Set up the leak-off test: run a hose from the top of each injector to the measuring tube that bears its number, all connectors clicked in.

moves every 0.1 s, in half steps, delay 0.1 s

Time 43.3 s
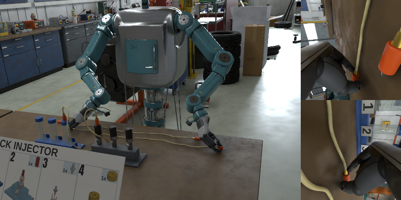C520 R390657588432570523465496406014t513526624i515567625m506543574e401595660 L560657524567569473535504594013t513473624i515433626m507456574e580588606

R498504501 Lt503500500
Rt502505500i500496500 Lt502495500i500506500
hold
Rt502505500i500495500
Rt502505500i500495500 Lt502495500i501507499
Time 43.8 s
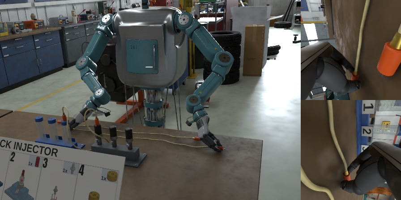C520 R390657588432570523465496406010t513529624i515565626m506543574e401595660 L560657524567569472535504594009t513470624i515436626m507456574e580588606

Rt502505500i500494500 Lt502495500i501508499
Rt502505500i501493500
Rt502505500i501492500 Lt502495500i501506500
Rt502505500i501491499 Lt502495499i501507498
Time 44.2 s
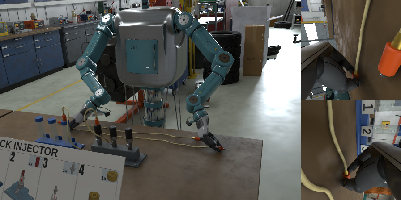C520 R390657588432570523465496406004t513534625i515561627m506543574e401595660 L560657524567569472535504594004t513467625i515440626m507456574e580588606

Rt502501500i501493499 Lt503484494i503517493m500500498
Rt503512496i503484494m500500499 Lt504474489i505527487m500500497
Rt504523491i505474489m500500497 Lt505471487i506529485m500500497
Rt505530486i507468484 Lm500500497
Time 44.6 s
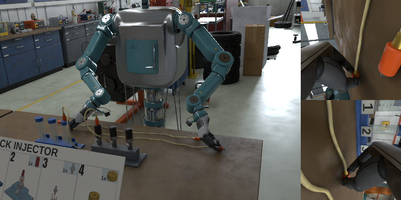C520 R390657588432570523465496406001t514535624i516558626m506543573e401595660 L561657524567569472535504594000t514464624i516442626m507456572e580588606

Ri506469484m500500497 Lt504473488m500500497
Rt504530487i506468484m500500497 Lm500500497
Rm500500497 Lm500500497
Rm500500497
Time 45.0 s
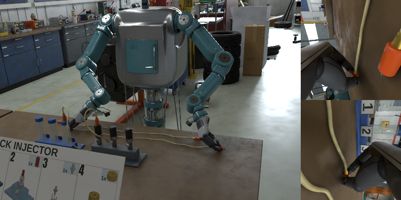C520 R390657588432570522465496406000t514536624i516558626m506544570e401595660 L560657524567569472535504594000t514464624i516442625m507456569e580588606

Lm500500497
Rm500500497
Lm500500497
hold
Rm500500497
R501492502 L499492503m500499498
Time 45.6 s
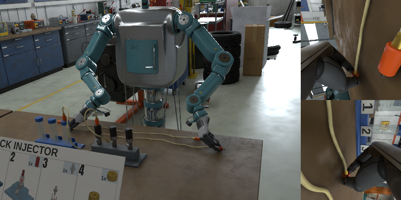C520 R390657588432570522465496406000t514536624i516558626m507544565e401595660 L560657524567569472535504594000t514464624i516442625m507456564e580588606

R501470502 L497470502
R497438495497502495500t505526489i505471486m500501499 L490438499500498504500t504476490i505527488
R494414490490506487500t504519493i503478491m500501499 L477412497500494516500t503483494i504520492
R493404483483510478500t503516495i502482493m500501499 L464404493501490530500t503487496i503516494
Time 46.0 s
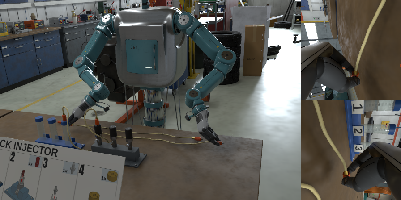C520 R390646587436574521463495407001t514535624i517558626m507545563e395592661 L558646524563573474533506594001t514465624i517442626m507455563e585583606

R490408478476514470500t503519493i502479491e458470508 L454410492502488540500t503484494i502519492
R489418474470516464500t504522492i502476490e462474510 L446418490502486547500t503481493i500522491
R488424472466516462500t504526490i505474489e469480511 L440424488501484550500t503487496i500515495
R487432470468516461500t504519494i504481493 L434430490501484550500i500514495
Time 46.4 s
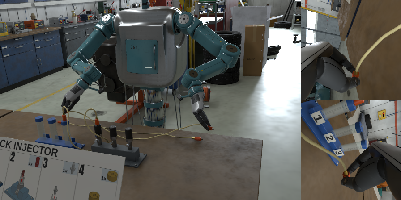C520 R389628581459590510451487414002t514535624i516558626m507545562e387587663 L546628522538590480520514597002t513465624i517442626m507455562e587578603

R485436467469516462500t503515495i503484494 L428436488503484549500t504487496e483494482
R486442464469516462500 L423442487501484550500e475500480
R487448461466516462500 L419448487501484550500e469508483
R487456461466516462500t503517494i501483493 L414456487501486550500t503485495i503515494e463516484
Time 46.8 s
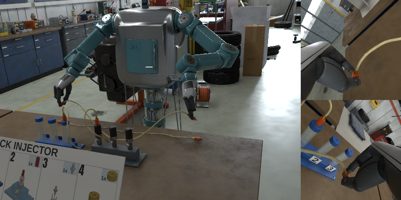C520 R387616573486599490437484424002t514534625i517558626m507545562e384585665 L528616520505599484502516599002t515466624i516442626m507455562e582578600

R485462462466516462500t504520493i503480492 L411462487501486550500t502482494i503518493
R486468460468516461500t504523491i504477490 L411468487501484550500t503479492i504521491
R486474460468514461500t504526489i504475488 L411474487501484550500t503476490i504523489
R486482460467514463500t505528488i502472486 L412482488501484550500t504474489i505526488
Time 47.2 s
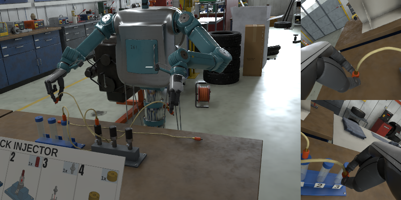C520 R385608563512594467424488436001t514535624i517557626m507545562e385586665 L507608517470594483485513598002t514466624i516443626m507455562e572583597

R487490461467516463500t506531486i505469485 L412488488500484551500t504471487i505528485
R489498460467516463500 L412496488500484548500
R489504460468516465500i506470485 L411504489500486548500
R490512462474512471500i506469485 L413512490500488539500e441528506
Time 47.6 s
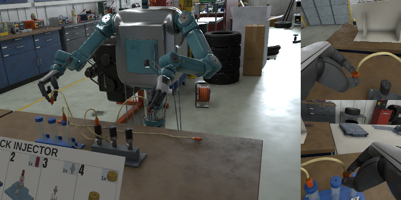C520 R383606554531577444415496448001t514535624i516558626m507545562e389589665 L487606514440578479471504596001t513465624i517443625m507455562e559591598

R492518466485508481500 L423518491500492523500
R497516474492504491500 L445514493500496512500
R498506489496502498500t505524491i504475489 L476508498t507475489i504525488
Rt504516495i503483494 L496502500498500501500t506482494i502518493
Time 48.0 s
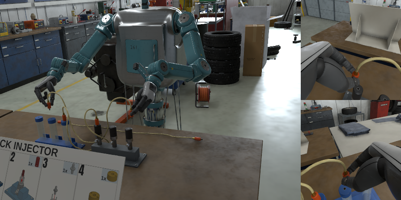C520 R382609548536569437413500451001t514535624i516558626m507545562e392590662 L475609513433570477467500594001t512465624i517443625m507455562e550593598

Rt504515495i502484494 Lt505487496i501513495
hold
hold
Li502513495
